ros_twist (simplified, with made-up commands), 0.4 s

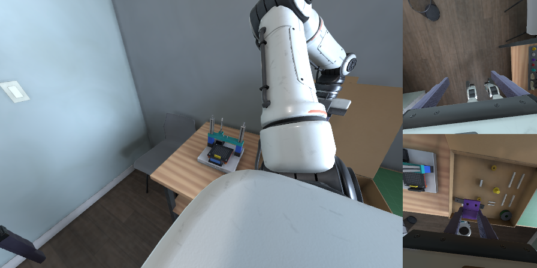R -21 -617 281, -1 21 -98, -100 -2 1, 41. L 479 95 193, 0 0 -100, 0 -100 0, 128. Base. Head -60 34. Camera 114 -77 591, 41 -72 -57, -87 -50 0

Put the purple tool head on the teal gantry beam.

right_twist: {linear: {x: 0.217, y: -0.066, z: 0.002}, angular: {x: 0.00, y: 0.00, z: 0.00}}
right_gripper: {position: 0.030}
left_twist: {linear: {x: 0.000, y: 0.000, z: 0.000}, angular: {x: 0.00, y: 0.00, z: 0.00}}
left_gripper: {position: 0.128}
cmd_vel: {linear: {x: 0.000, y: 0.000}, angular: {z: 0.000}}
head: {pan: 0.00, tilt: 0.00}
